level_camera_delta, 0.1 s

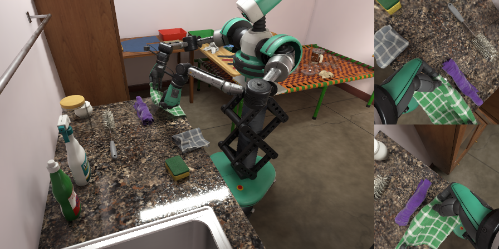R -190 583 1196, -3 65 -76, -51 64 57, 0, tips 13 43 124, 21 49 125, 3 49 126, -13 47 122, -27 49 109. L -131 584 1026, -50 64 58, 4 -65 76, 0, tips 15 -41 125, 22 -51 126, 6 -46 124, -13 -47 121, -28 -49 110. Base. Camera 826, -1 57 82, 100 1 0

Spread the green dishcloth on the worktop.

R498500500t508537478i497477488m502487493r500501500l500501500 L498500499500500500500t505460477i496525488m499509495r500500500l500500500 B500500500
